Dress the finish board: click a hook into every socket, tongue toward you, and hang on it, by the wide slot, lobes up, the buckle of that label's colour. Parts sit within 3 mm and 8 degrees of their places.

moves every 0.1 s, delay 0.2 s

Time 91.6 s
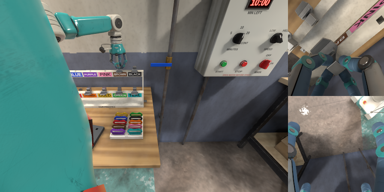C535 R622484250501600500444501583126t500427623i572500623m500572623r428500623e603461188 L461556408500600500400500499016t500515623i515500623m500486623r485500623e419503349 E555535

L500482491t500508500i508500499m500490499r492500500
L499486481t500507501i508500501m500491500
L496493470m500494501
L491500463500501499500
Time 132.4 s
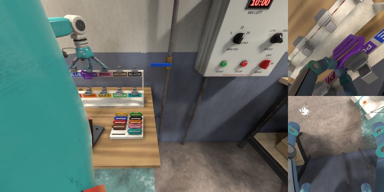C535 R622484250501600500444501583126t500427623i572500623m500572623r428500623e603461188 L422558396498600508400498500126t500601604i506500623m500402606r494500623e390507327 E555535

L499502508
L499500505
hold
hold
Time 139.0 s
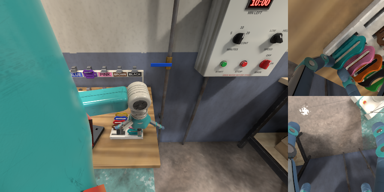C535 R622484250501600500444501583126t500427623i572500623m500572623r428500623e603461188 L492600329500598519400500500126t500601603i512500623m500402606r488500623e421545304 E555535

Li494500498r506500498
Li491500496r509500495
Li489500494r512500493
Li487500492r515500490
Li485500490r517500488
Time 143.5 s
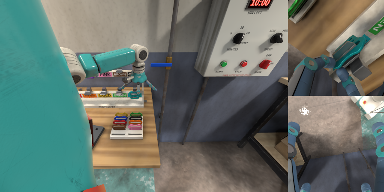C535 R622484250501600500444501583126t500427623i572500623m500572623r428500623e603461187 L489584382498600504400498499126t500601603i512500622m500402606r488500622e434531333 E555535

Li498500501r503500501
Li497500501
Li498500500
hold
hold
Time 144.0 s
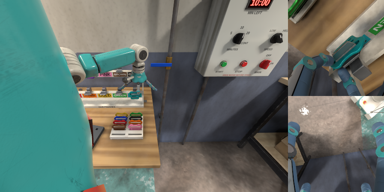C535 R622484250501600500444501583126t500427623i572500623m500572623r428500623e603461188 L489584382498600504400498499126t500601603i513500623m500402606r487500623e434531333 E555535

L499490500
L500482498
L500482489
L499487478501500500500
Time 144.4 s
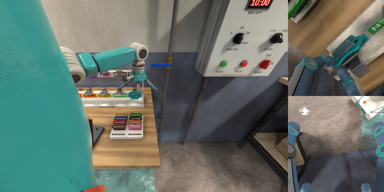C535 R622484250501600500444501583126t500427623i572500623m500572623r428500623e603461188 L489581382498600504400498499126t500601603i512500623m500402606r488500623e434531334 E555535

L495494464503500499500
L490501454504500499500
L483508450505500499500
L479512451506500499500
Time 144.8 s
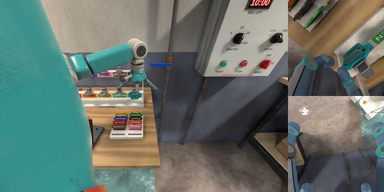C535 R622485250501600499444501583126t500427623i572500623m500572623r428500623e603461187 L488577370498600507400498500126t500601603i512500623m500402606r488500623e428533330 E555535

L478514451506501499500e467510461
L479516452505501499500
L481520458504500499500
L483523465
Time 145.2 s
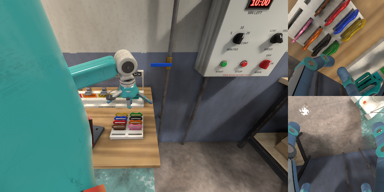C535 R622484250501600499444501583126t500427623i572500623m500572623r428500623e603461188 L479583349500599516400500500126t500601603i512500623m500402606r488500623e414538315 E555535

L489521477501500500500
L494516488
L498508495
hold
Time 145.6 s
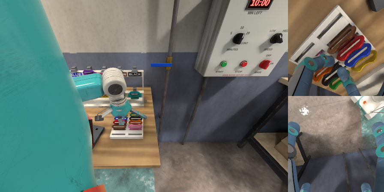C535 R622484250501600500444501583126t500427623i572500623m500572623r428500623e603461188 L473593336500598520400500500126t500601603i512500623m500402606r488500623e405539302 E555535

L499499500
hold
L499500500
L500505500
L500510499
L500512499
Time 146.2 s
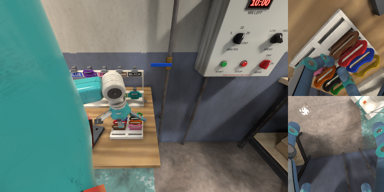C535 R622484250501600500444501583126t500427623i572500623m500572623r428500623e603461188 L473595335500598519400500500126t500601603i512500623m500402606r488500623e404539301 E555535

L500510499500501500500
L500505500
L499501500
hold
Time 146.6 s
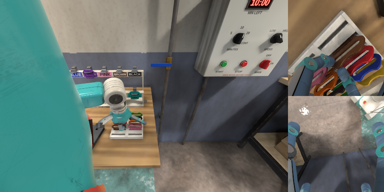C535 R622484250501600500444501583126t500427623i572500623m500572623r428500623e603461188 L473600335500598519400500500126t500601603i512500623m500402606r488500623e405539300 E555535

hold
Li492500498r508500498
hold
Li493500498
Li494500498r506500498
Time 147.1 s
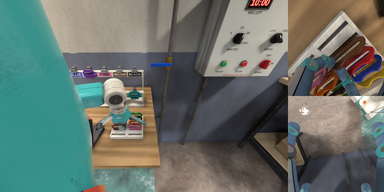C535 R622484250501600500444501583126t500427623i572500623m500572623r428500623e603461188 L473600335500598519400500500126t500601603i509500622m500402606r492500622e405539300 E555535

Li491500497r509500497
Li488500495r511500495
Li485500492r514500493
Li483500490r516500490
Li484500489r517500489
hold
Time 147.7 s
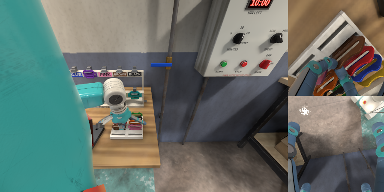C535 R622484250501600500444501583126t500427623i572500623m500572623r428500623e603461188 L473600335500598519400500500126t500601603i506500623m500402606r493500623e405539300 E555535

hold
L500491500
L500481500
L500469500
L500461501
L499458506499499500500
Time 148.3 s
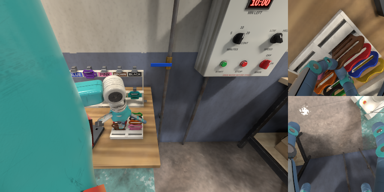C535 R622484250501600500444501583126t500427623i572500623m500572623r428500623e603461188 L473596335500598519400500500126t500601603i506500623m500402606r494500623e404539301 E555535

L498459514
L497465528498500500500
L496472540497500500500e508492526
L494477546496500501500e506485533
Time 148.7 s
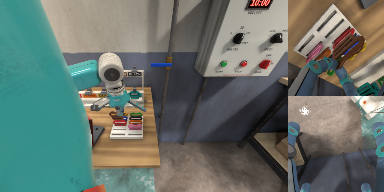C535 R622484250501600500444501583126t500427623i572500623m500572623r428500623e603461188 L473579338500598519400500500126t500601603i506500623m500402606r494500623e404536306 E555535

L494478549495500501500e499470544
L494477550496499500500e499466544
L494476549496499500500e504471535
L493477548496500500500e506470532
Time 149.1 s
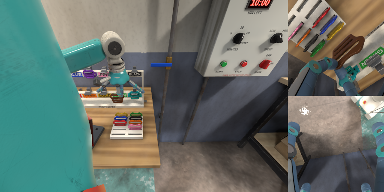C535 R622484250501600500444501583126t500427623i572500623m500572623r428500623e603461188 L471568357499599512400499500126t500601603i506500623m500402606r494500623e405528322 E555535

L493479548497500500500e509472529
L494485546
L495491542499500500500
L496497531
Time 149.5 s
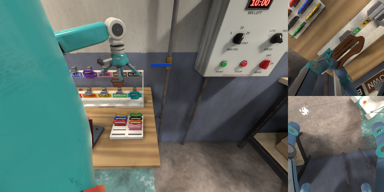C535 R622485250501600500444501583126t500427623i572500623m500572623r428500623e603461188 L468559379499600506400499499126t500601603i506500623m500402606r494500623e408515336 E555535

L497499520
L498499509
L499499502
hold
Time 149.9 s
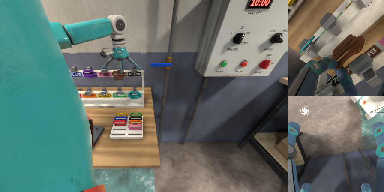C535 R622485250501600500444501583126t500427623i572500623m500572623r428500623e603461187 L467557393499600505400499499126t500601603i506500623m500402606r494500623e413511342 E555535

hold
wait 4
L499499504503500501500
L499500509505501501500
L499500511504501500500
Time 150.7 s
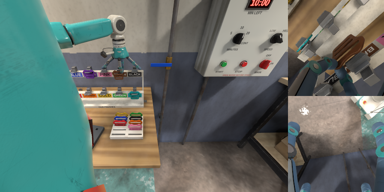C535 R622485250501600500444501583126t500427623i572500623m500572623r428500623e603461188 L467557394499600506400499499126t500601603i506500623m500402606r494500623e414511342 E555535

L498500512
L499501510
L499501508
L499501504
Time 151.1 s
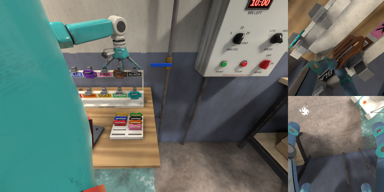C535 R622485250501600500444501583126t500427623i572500623m500572623r428500623e603461188 L467558399499599511400498500126t500601603i506500623m500402606r494500623e415511343 E555535

hold
hold
L500498499
hold
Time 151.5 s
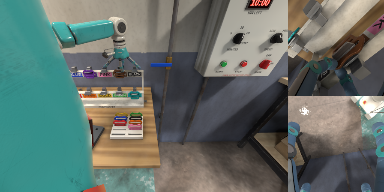C535 R622485250501600500444501583126t500427623i572500623m500572623r428500623e603461188 L467559401499599511400498500126t500601603i506500623m500402606r494500623e416511344 E555535

hold
Li509500500r491500500
hold
Li509500500r490500500
L499499500i505500501r495500501
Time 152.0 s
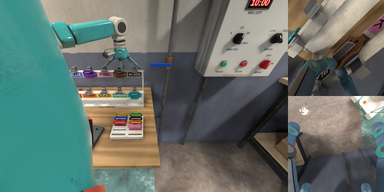C535 R622485250501600500444501583126t500427623i572500623m500572623r428500623e603461188 L467559401499599511400498500126t500601603i509500622m500402606r491500622e416511344 E555535

Li500500501r500500501
Li497500501r503500501
hold
hold
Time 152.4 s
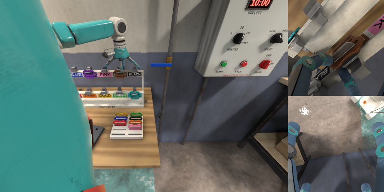C535 R622485250501600500444501583126t500427623i572500623m500572623r428500623e603461188 L467559401499599511400499500126t500601603i514500623m500402606r485500623e416511344 E555535

hold
L500490499
L500483497
L500483490
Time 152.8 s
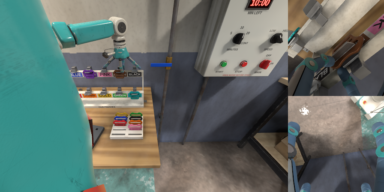C535 R622485250501600500444501583126t500427623i572500623m500572623r428500623e603461188 L467558401498599511400498500126t500601603i512500623m500402606r488500624e416511344 E555535

L499487479
L499491466
L501496454501500499500
L504502449
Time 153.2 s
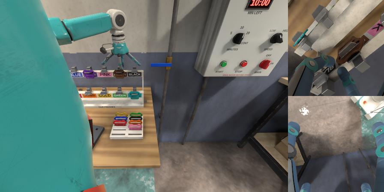C535 R622485250501600500444501583126t500427623i572500623m500572623r428500623e603461187 L467553397498599511400498500126t500601603i512500623m500402606r488500624e413509343 E555535

L507508449501500500500e483504487
L513517453502500500500e491506490
L519526458502500499500
L522531462501500499500
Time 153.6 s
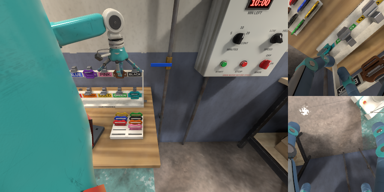C535 R622484250501600500444501583126t500427623i572500623m500572623r428500623e603461188 L469554373499599514400498500126t500601603i512500623m500402606r488500624e405512337 E555535

L523532464502500499500
L523532464
L523533463502500500500
L522533464502500500500
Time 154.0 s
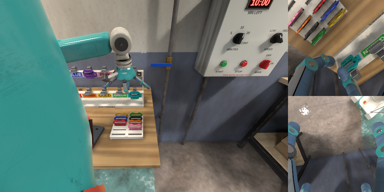C535 R622484250501600500444501583126t500427623i572500623m500572623r428500623e603461188 L479569357500599517400500500126t500601603i512500623m500402606r488500624e407520332 E555535

L521533466
L519534470501500499500
L515532475
L509525483
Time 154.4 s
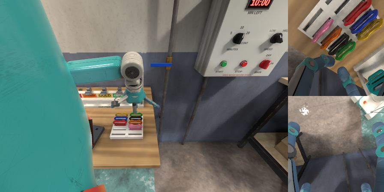C535 R622484250501600500444501583126t500427623i572500623m500572623r428500623e603461188 L488584341500598519400500500126t500601603i512500623m500402606r488500624e415531326 E555535

L505517491
L502508496
hold
L499499500
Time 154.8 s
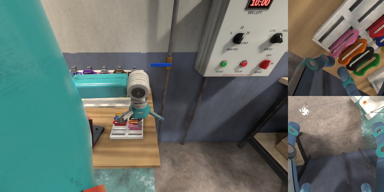C535 R622484250501600500444501583126t500427623i572500623m500572623r428500623e603461188 L492593335500598519400500500126t500601603i512500623m500402606r488500624e419537320 E555535

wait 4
L499498500
hold
L499499500
hold
hold
L499505499500501500500
L499510499
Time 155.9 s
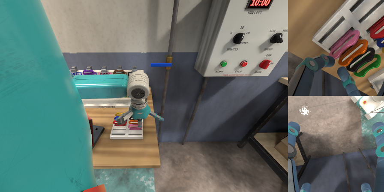C535 R622484250501600500444501583126t500427623i572500623m500572623r428500623e603461188 L492594335500598519400500500126t500601603i512500623m500402606r488500624e419537320 E555535

L499512499
L499510499
L499505499
hold
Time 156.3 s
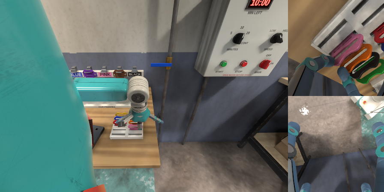C535 R622484250501600500444501583126t500427623i572500623m500572623r428500623e603461188 L492599335500598519400500500126t500601603i512500623m500402606r488500624e420538319 E555535

hold
Li492500498r509500498
hold
L500499500r507500498
Li494500497r506500497
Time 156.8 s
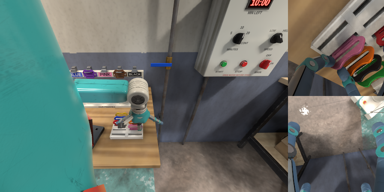C535 R622484250501600500444501583126t500427623i572500623m500572623r428500623e603461188 L492600335500598519400500500126t500601603i510500623m500402606r489500623e420538319 E555535

Li491500495r509500494
Li488500493r511500492
Li486500491r513500491
Li484500489r515500490
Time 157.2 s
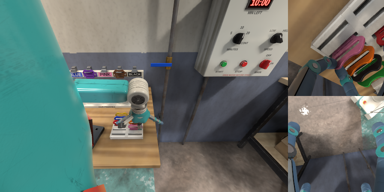C535 R622484250501600500444501583126t500427623i572500623m500572623r428500623e603461188 L492600335500598519400500500126t500601603i507500623m500402606r493500623e420538319 E555535

Li482500488r517500489
hold
hold
L500490499
L500480499
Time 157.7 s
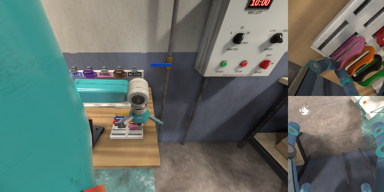C535 R622484250501600500444501583126t500427623i572500623m500572623r428500623e603461188 L492600335500598519400500500126t500601603i506500622m500402606r493500622e420538319 E555535

L500468500
L498459501
L494457506
L489461513499500500500
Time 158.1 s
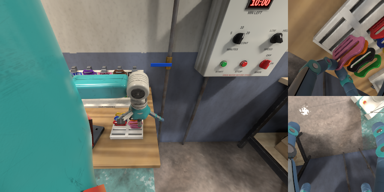C535 R622484250501600500444501583126t500427623i572500623m500572623r428500623e603461188 L492592335500598519400500500126t500601603i506500622m500402606r493500622e419537321 E555535

L479469524498500501500e483483511
L470477534497500501500
L465481539497499500500
L465481540497499500500
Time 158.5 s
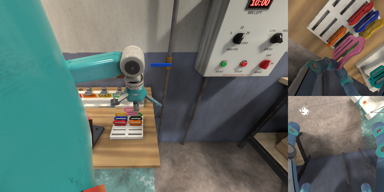C535 R622484250501600500444501583126t500427623i572500623m500572623r428500623e603461188 L487576341500598518400500501126t500601603i506500622m500402606r493500622e415531326 E555535

L465481540497500501500
L465481540497500501500e480476506
L465481540497499501500e484479504
L465480540497499501500
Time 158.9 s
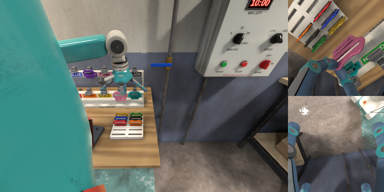C535 R622485250501600500444501583126t500427623i572500623m500572623r428500623e603461188 L472568359499599513400499500126t500601603i506500622m500402606r493500622e403519330 E555535

L465481540497500500500
L466484540497500500500
L469489538
L473494535499500501500
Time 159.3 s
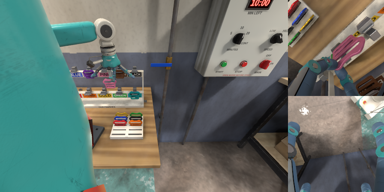C535 R622485250501600500444501583126t500427623i572500623m500572623r428500623e603461188 L457560377499600507400499500126t500601603i506500622m500402606r493500622e397509332 E555535

L480497528
L487499518
L494500508
hold
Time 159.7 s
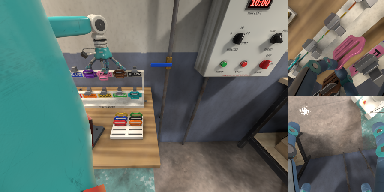C535 R622485250501600500444501583126t500427623i572500623m500572623r428500623e603461187 L446557392499600505400499500126t500601603i506500622m500402606r493500622e397504336 E555535

hold
hold
hold
hold
hold
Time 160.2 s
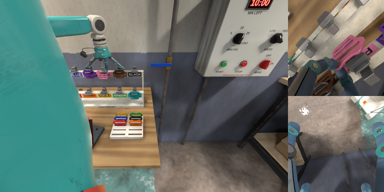C535 R622485250501600500444501583126t500427623i572500623m500572623r428500623e603461187 L445557394498600505400498500126t500601603i506500622m500402606r493500622e397503336 E555535

hold
L499501504502500500500
L499502509504500501500
L499501511503500501500
L499500512
L499501511
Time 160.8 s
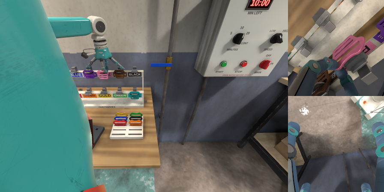C535 R622485250501600500444501583126t500427623i572500623m500572623r428500623e603461188 L444558397498600509400498499126t500601603i506500622m500402606r493500622e398504337 E555535

L499501509
L499500505
hold
hold
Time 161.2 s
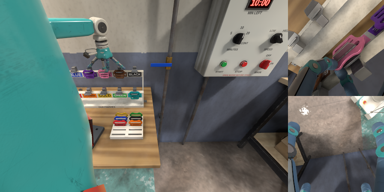C535 R622485250501600500444501583126t500427623i572500623m500572623r428500623e603461187 L444559401498600509400498499126t500601603i506500622m500402606r493500622e401504339 E555535

hold
Li510500502r491500500
Li509500500
Li509500500r491500500
Li511500500
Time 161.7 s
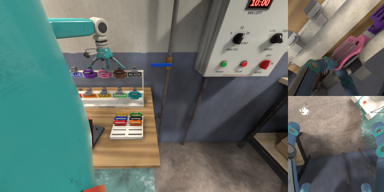C535 R622485250501600500444501583126t500427623i572500623m500572623r428500623e603461187 L444559401498600509400498499126t500601603i508500622m500402606r491500621e401504339 E555535

Li503500502r500500501
Li498500501r503500501
Li495500501
hold
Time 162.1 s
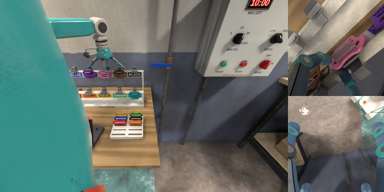C535 R622485250501600500444501583126t500427623i572500623m500572623r428500623e603461188 L444559401498600509400498499126t500601603i517500623m500402606r485500622e401504339 E555535

hold
hold
hold
hold
L499497499
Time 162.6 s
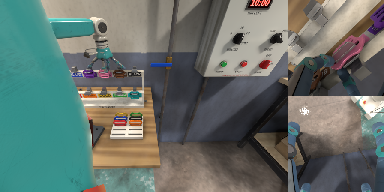C535 R622485250501600500444501583126t500427623i572500623m500572623r428500623e603461188 L444559401498600509400498499126t500601603i512500623m500402606r488500623e401504339 E555535

L499491499
L500484498
L500483491
L500486481
L500491467501500499500
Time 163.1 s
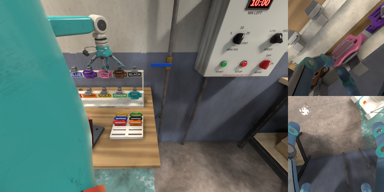C535 R622485250501600500444501583126t500427623i572500623m500572623r428500623e603461187 L444556401498600509400498499126t500601603i512500623m500402606r488500623e400502339 E555535

L501496457e477506477
L503502451501500500500
L507507450502500500500
L515516455502500499500
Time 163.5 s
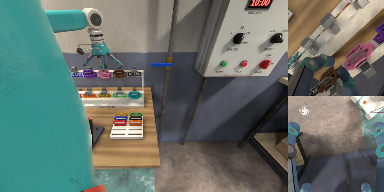C535 R622484250501600499444501583126t500427623i572500623m500572623r428500623e603461188 L445552388498599510400498499126t500601603i512500623m500402606r488500623e392502333 E555535

L521525462502500499500
L524531467502501499500
L526533468502501499500
L526533469502500499500
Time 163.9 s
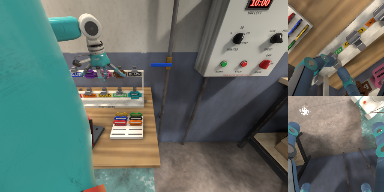C535 R622484250501600500444501583126t500427623i572500623m500572623r428500623e603461188 L450559368498599514400499499126t500601603i512500623m500402606r488500623e388508325 E555535

L526532469502500499500
L525533469502500499500e517530487
L524534471502500500500
L521534475
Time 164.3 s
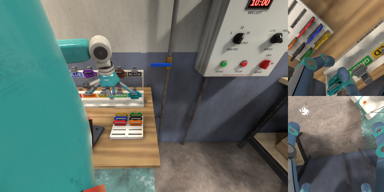C535 R622484250501600500444501583126t500427623i572500623m500572623r428500623e603461188 L462574355500599517400500500126t500601603i512500623m500402606r488500623e393518321 E555535

L517532479
L511525486500501499500
L505516492
L502507496
